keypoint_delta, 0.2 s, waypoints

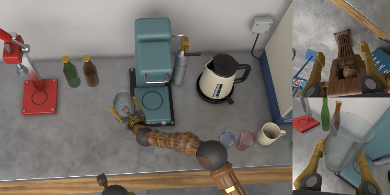R -73 1308 566, -42 44 80, 89 0 47, 88. L -63 1066 122, 0 100 0, 66 0 75, 100. Camera 1510, 1 91 42, 100 -1 0

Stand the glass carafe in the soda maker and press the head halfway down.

R509499506509500507494501496 L500500500500500500500500500
